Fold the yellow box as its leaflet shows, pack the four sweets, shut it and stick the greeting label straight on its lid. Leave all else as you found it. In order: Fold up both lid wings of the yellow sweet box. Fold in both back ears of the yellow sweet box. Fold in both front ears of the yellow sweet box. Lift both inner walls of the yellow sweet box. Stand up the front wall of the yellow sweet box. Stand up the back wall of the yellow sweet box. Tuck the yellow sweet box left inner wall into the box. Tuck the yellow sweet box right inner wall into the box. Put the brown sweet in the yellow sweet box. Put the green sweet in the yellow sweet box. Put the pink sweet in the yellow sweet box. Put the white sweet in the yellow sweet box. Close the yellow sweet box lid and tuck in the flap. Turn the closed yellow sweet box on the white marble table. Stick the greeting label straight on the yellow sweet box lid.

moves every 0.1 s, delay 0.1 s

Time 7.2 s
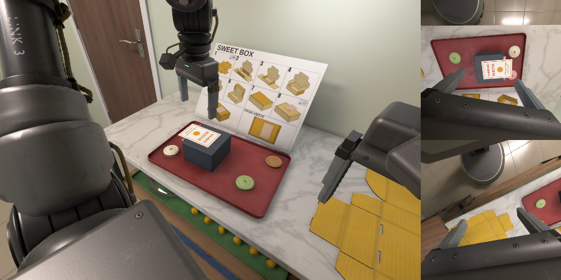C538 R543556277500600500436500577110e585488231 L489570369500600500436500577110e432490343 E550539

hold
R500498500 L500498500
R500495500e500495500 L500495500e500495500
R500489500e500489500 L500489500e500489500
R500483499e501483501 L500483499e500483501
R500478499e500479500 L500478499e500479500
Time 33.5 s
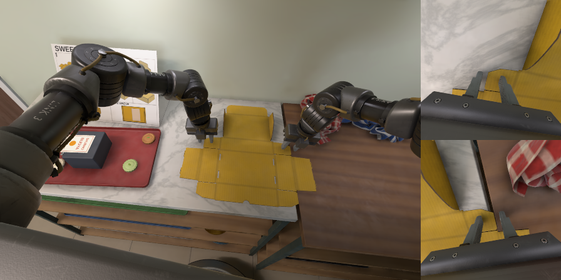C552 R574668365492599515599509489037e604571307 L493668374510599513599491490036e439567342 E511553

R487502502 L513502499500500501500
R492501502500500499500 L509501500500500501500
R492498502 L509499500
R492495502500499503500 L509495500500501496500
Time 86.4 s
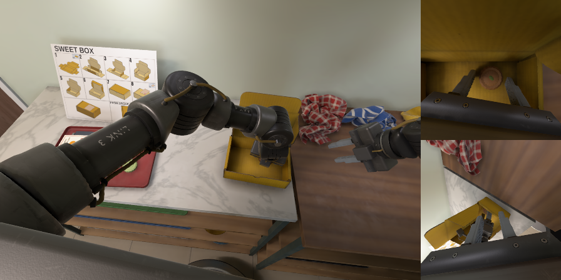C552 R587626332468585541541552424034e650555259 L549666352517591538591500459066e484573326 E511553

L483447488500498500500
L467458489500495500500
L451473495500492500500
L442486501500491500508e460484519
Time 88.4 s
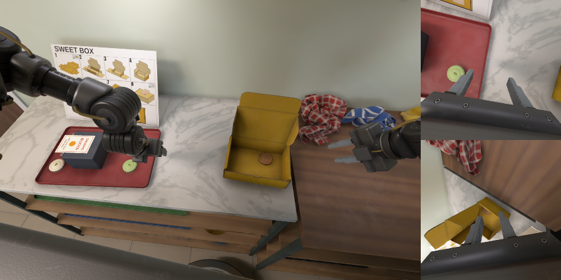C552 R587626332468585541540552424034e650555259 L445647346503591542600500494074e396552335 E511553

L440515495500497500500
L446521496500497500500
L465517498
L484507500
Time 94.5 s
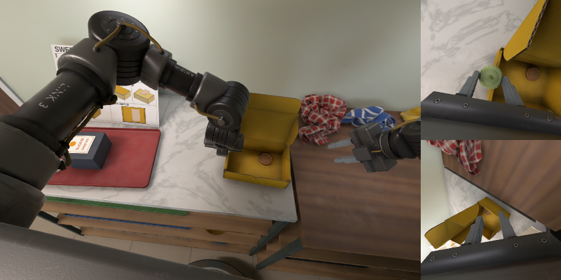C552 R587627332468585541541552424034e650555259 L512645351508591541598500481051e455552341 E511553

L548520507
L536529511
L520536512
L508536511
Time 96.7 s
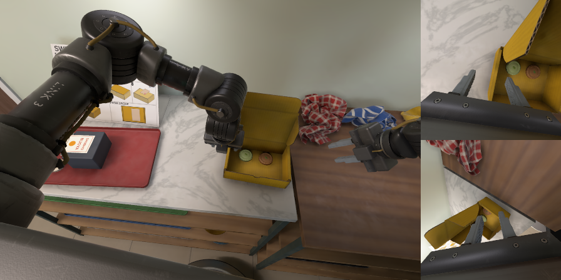C552 R587626332468585541541552424034e650555258 L507644351508594534598500478066e452552341 E511553

L437496508499511501508e427492502
L439496509499512500500e426493497
L439497509499512500500
L439497510500512500500
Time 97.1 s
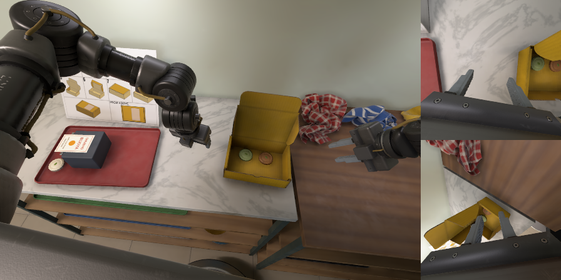C552 R587626332468585541540552424034e650555259 L483642354512594532593500464074e425549342 E511553

L440497509500512500500
L440496509500512500500
L440496509500512500500
L440497509500512500500e438498465
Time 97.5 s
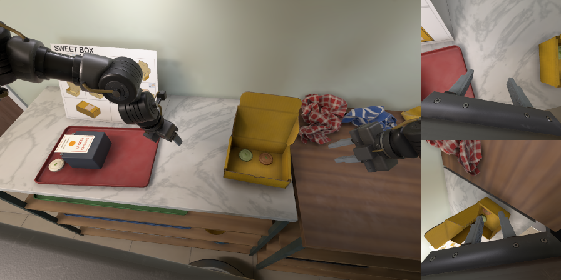C552 R587626332468585541541552424034e650554259 L459641358517594529586500449074e395548335 E511553

L439497510500512500500e443496462
L439496510500512500500
L439496509500512500500
L440496509500512500500
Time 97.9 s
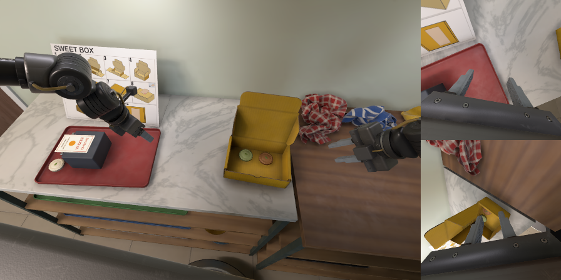C552 R587626332468585541541552424034e650554259 L436640361522594526577500436074e373548320 E511553

L440498508500512500500
L440498508500512500500
L440499507500512500500e480498474
L439499507500511500500
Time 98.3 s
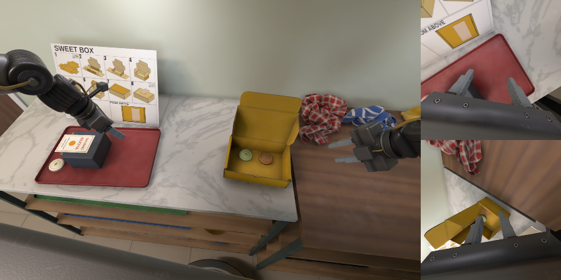C552 R587626332468585541541552424034e650554259 L413639365526594522566500425074e360549307 E511553

L438499507500511501500
L439499507500511501500
L439499507500511500500
L440499507500511500500
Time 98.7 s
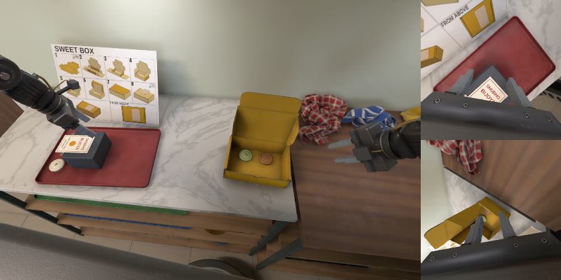C552 R587626332468585541541552424034e650555259 L389639367529594518553500415074e354549300 E511553

L439499507500511501500
L439500506500511501500
L441502506500511501500
L448513506500509501500
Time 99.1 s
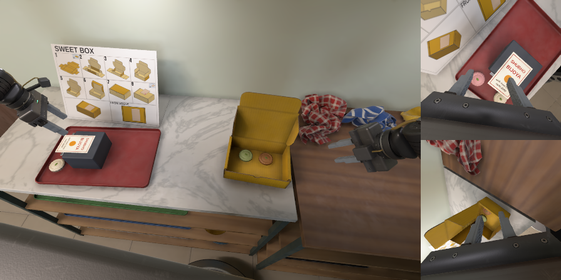C552 R587626332468585541541552424034e650555259 L365638370532594513540499409074e356549302 E511553

L460522506500507501500
L477520503500505501500
hold
L499502500
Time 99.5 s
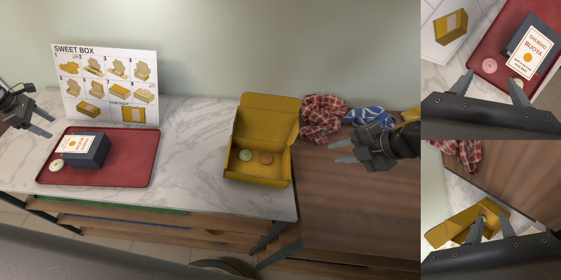C553 R587626332468585541541551424034e650555258 L352645371533594511532500405074e364554311 E511553

L500500499
hold
hold
L504517501
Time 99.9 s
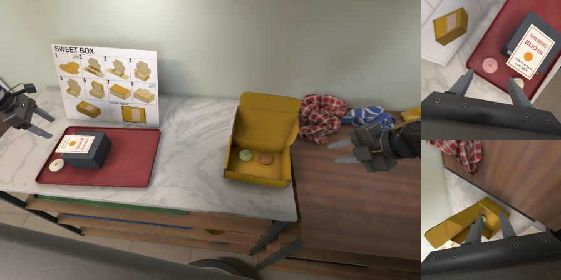C552 R587626332468585541541552425034e650555259 L351645371532594511532500405074e364555312 E511553

L508533502
L511543503
L512540505
L511534504
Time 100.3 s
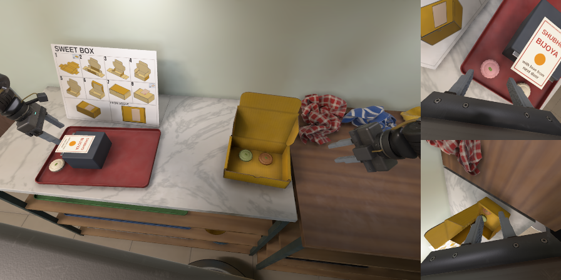C552 R587626332468585541541552424034e650555259 L355657372532594510532500405074e366561314 E511553

L510526503
L505515501
hold
L500500500
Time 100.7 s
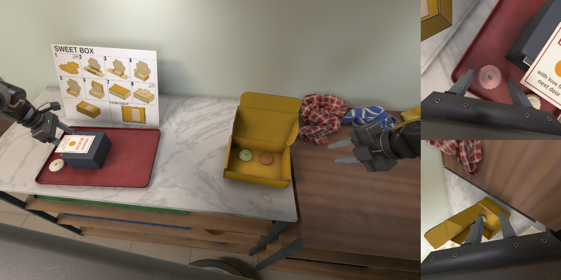C552 R587626332468585541541551424034e650555259 L358666373532594510532500405074e370569316 E511553

L500500500500499500472
L500500500
hold
hold
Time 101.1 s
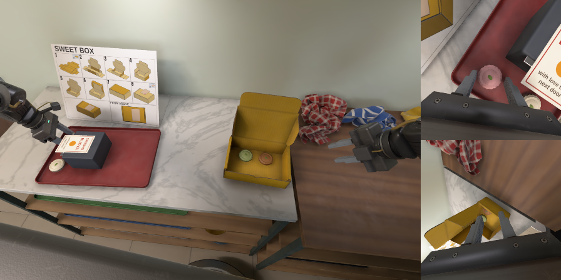C552 R587626332468585541541552424034e650555259 L358666373532594511533500405053e370569316 E511553

hold
hold
L499496499500500500493
L494481498500500500504
L489467496
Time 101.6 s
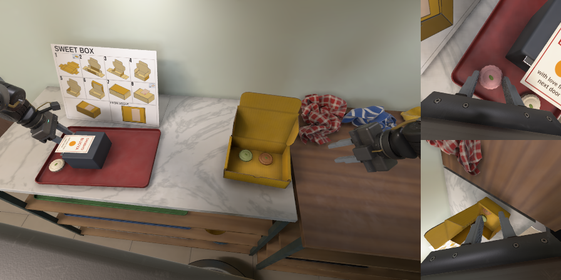C552 R587626332468585541541551424034e650555259 L357665373532594511533500406051e370569315 E511553

L490470496
hold
hold
hold
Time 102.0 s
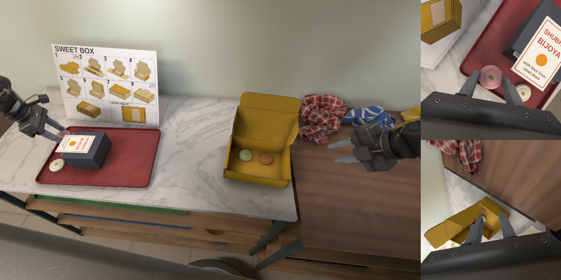C552 R587626332468585541541552425034e650555259 L354656372532594511533500405051e366562314 E511553

hold
hold
hold
hold
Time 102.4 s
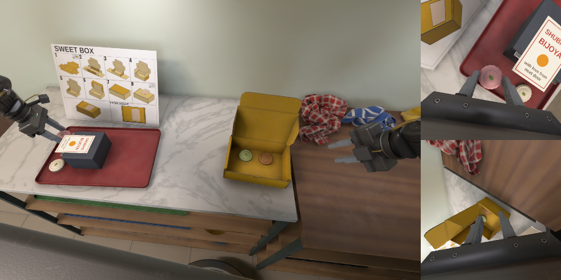C552 R587626332468585541541551424034e650555259 L354656372532594511533500405051e366562313 E511553

L494478498
L491457497
L501447496501498500500
L520456494500496499500
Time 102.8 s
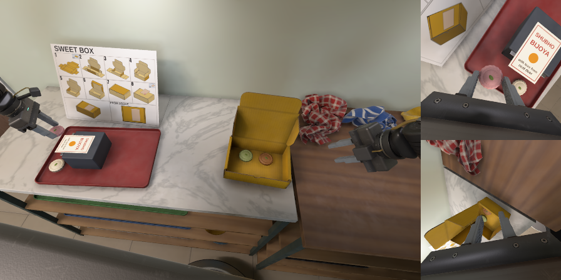C553 R587626332468585541541551424034e650555258 L352646371532594511533500406051e364557311 E511553

L540474494499493499500
L553489494499491500500
L559499494500490500500
L560501494501490500500
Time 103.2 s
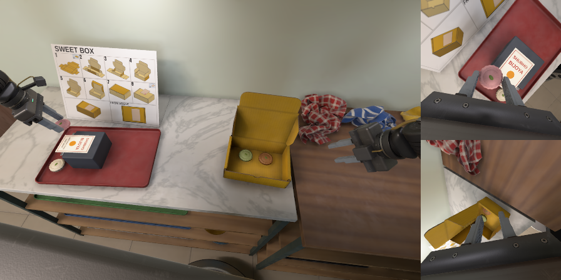C552 R587626332468585541541552424034e650555259 L368637369530594514542500409051e356549303 E511553

L561502493500489499500
L561502493500489499500
L561502494500489499500
L561502494500489499500
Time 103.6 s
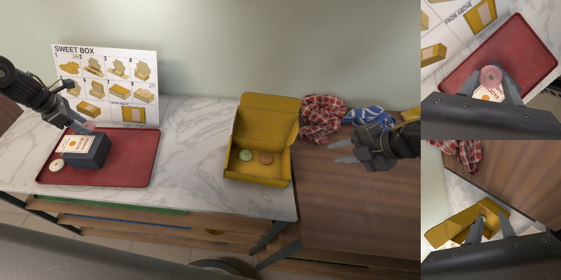C552 R587626332468585541541552424034e650555259 L391638367528594519555500416051e354550299 E511553

L561502494500489499500
L560502493500489500500e516499522
L559502493500489500500e521498527
L559502492500489500500e526499531
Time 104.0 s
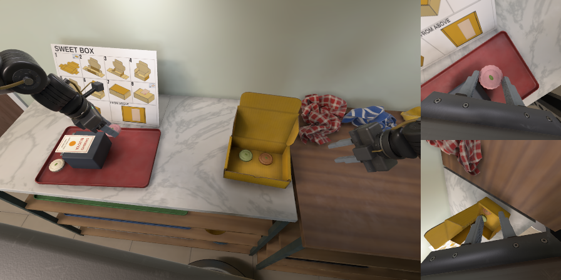C552 R587626332468585541541551424034e650555259 L414639364525594523567500426051e358550305 E511553

L559503491500489499500e529502533
L559503491500489499500e534501535
L559503491500488499500
L559503491500488500500
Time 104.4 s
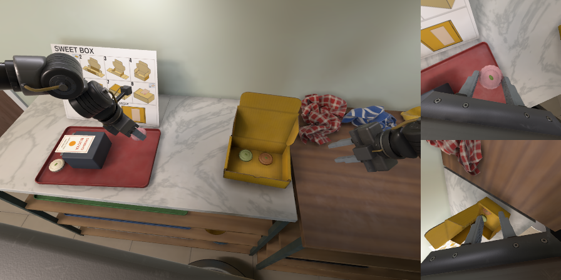C552 R587626332468585541541552424034e650555259 L437640361522594526577500436051e369550317 E511553

L560503490500488500500
L560503490500489500500
L560503491500488500500e566500534
L559503490500488500500e571497531
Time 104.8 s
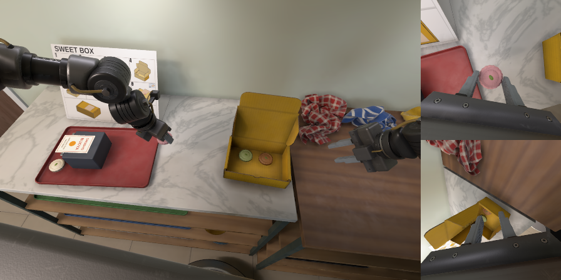C552 R587626332468585541541551424034e650555259 L460642357518594529586500449051e389552331 E511553

L558502491500488500500e572499525
L559502491500488500500e574502519
L559503491500488500500e575502514
L559503490500488500500
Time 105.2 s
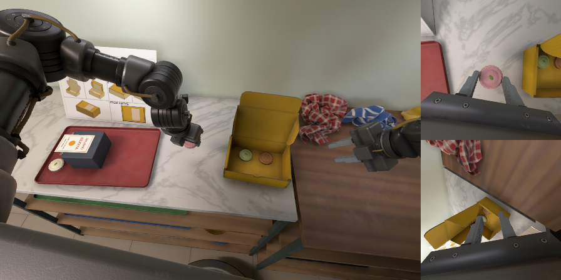C552 R587625332468585541541551424034e650554259 L483642354513594532593500464051e416551341 E511553

L559503489500489500500
L559504488500491500500e573500497
L559503487501496500500e570494491
L558503485501501500500e563496488
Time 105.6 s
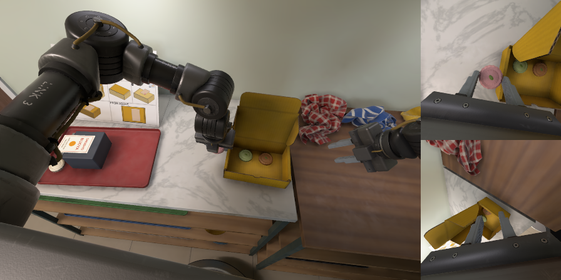C552 R587626332468585541541551424034e650554259 L506644350508594533597500477051e445552342 E511553

L557503483500506500500e554501486
L557505481500509500500
L557505481500510500500
L556506481500510499500
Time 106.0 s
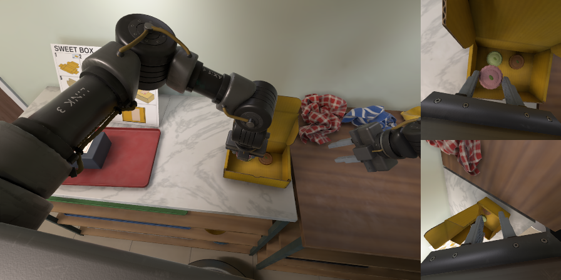C552 R587626332468585541541551424034e650555259 L528646343510594532595501469051e467552337 E511553

L549515484500508499500e536520481
L537526487500506499500
L521535492500504500500
L507537498
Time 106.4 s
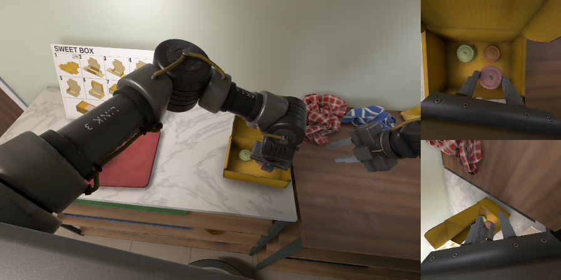C552 R587626332468585541540552424034e650555259 L546653338513594531592500460051e482559329 E511553

L500534500
L498527501501500499515
L499515500e498516498
hold
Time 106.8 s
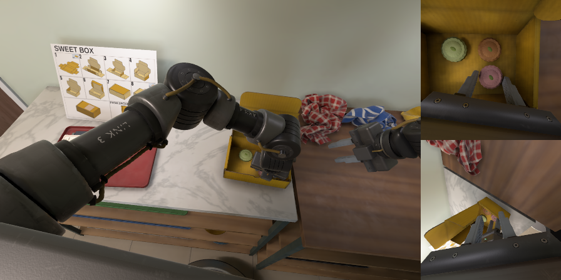C552 R587626332468585541541551424034e650555259 L547665337514594531591500459061e485568326 E511553

hold
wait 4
L499500500
hold
hold
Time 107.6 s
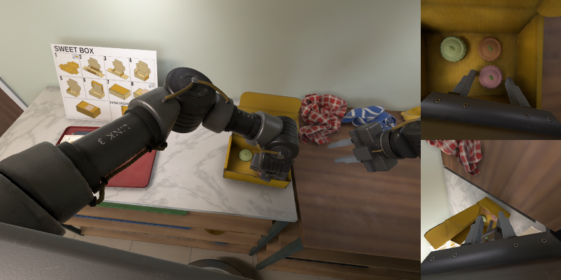C552 R587626332468585541541552424034e650555259 L547666337514594532591500459066e484571326 E511553

hold
L500477500
L497456501499499500500
L486447505498497501500
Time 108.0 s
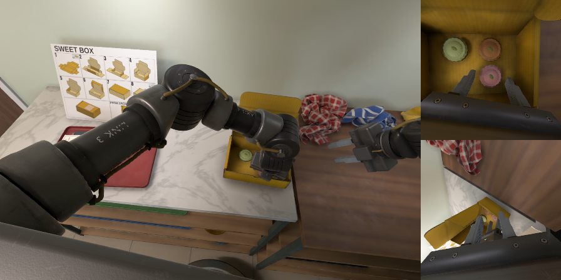C552 R587626332468585541540552424034e650555259 L546661337514594532591500459066e484569327 E511553

L471458509496495502500
L457473515495493502500
L448486518494492502500e458478521
L442493520493491503500e456479519
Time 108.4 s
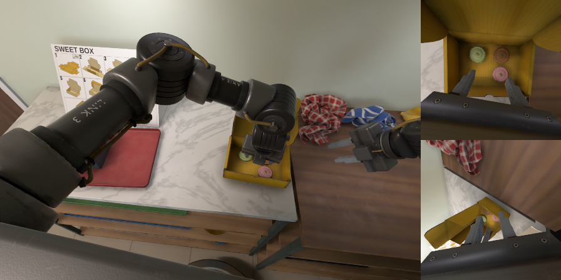C552 R587626332468585541540552425034e650555259 L535646341511595528594500466066e475558333 E511553

L441494519492490503500e454483517
L441495517493492502500e449490515
L441496514494495502507
L440496509496501501500
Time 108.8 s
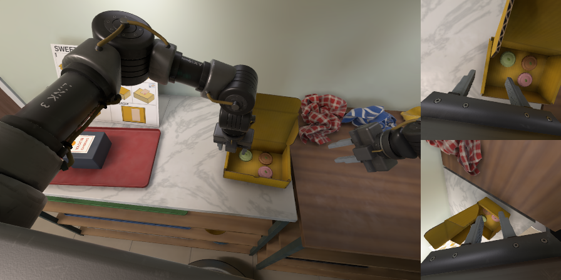C552 R587626332468585541540552424034e650555259 L512645348505598520597500476066e457552340 E511553

L440496504497506501500
L439496500499510501500
L440496498500511501500
L441497497500511500500
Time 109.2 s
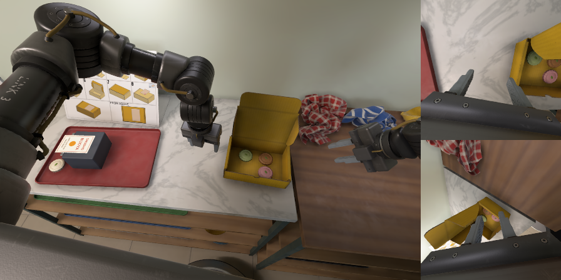C552 R587626332468585541541552424034e650555259 L489643350505598517595500468073e434549343 E511553

L440497498500512500500e436493490
L440497498500512500500
L439497498499512500500
L439497497499511500500
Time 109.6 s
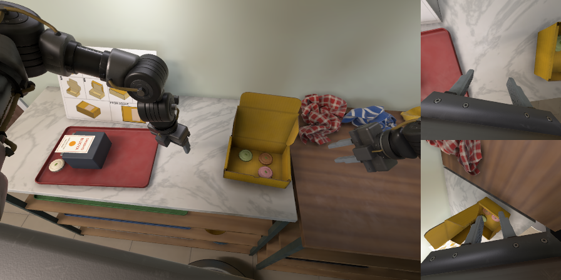C552 R587626332468585541541552424034e650555259 L466642349508598516589500454073e409547339 E511553

L440497498500511500500
L440496498500512500500
L441496498500512500500e445496464
L441497498500511501500
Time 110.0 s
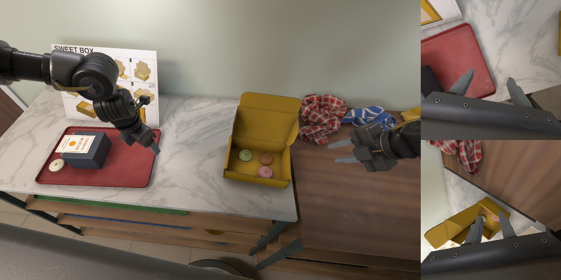C552 R587626332468585541541552424034e650555259 L443640348511598514580500440073e384547328 E511553

L441497498500511501500
L440497498500511500500
L440497497500512500500
L439498496500511500500
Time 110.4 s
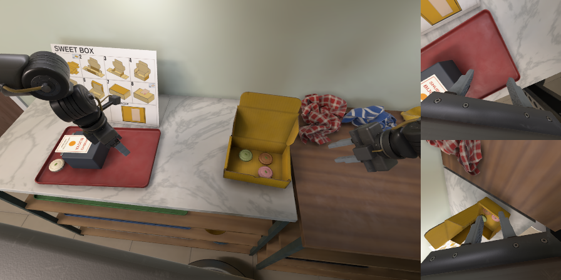C552 R587626332468585541540552424034e650555259 L420639347513598512570500429073e365546313 E511553

L440499496500511500500
L439499496500511501500
L440499497500511501500
L440499497500511501500
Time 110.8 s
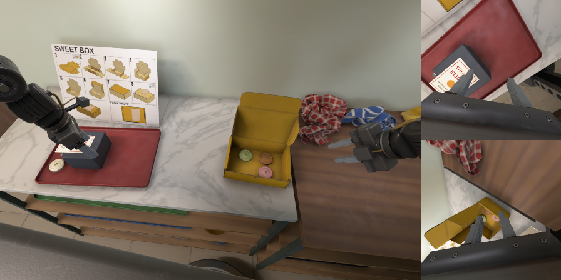C552 R587626332468585541541552424034e650555259 L396639346514598511559500419073e352549296 E511553

L440499496500511500500
L439499496500511500500
L440499496500510500500
L439500496500510501500
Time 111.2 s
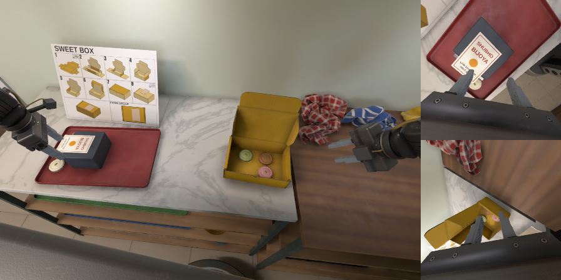C552 R587626332468585541541552424034e650555259 L373638344516598508547500411073e346551284 E511553

L441502496500511501500
L450513497500510501500
L461522498500507501500e502500508
L477520499500504501500
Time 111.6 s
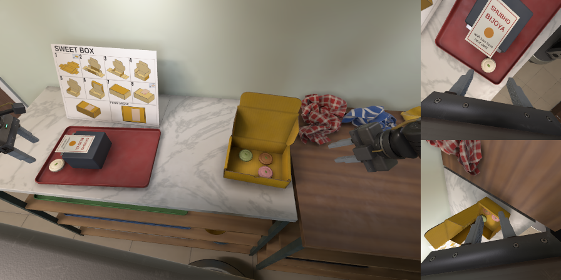C552 R587626332468585541541552425034e650555259 L352641343517598506534500406073e345552281 E511553

hold
hold
hold
L500499500
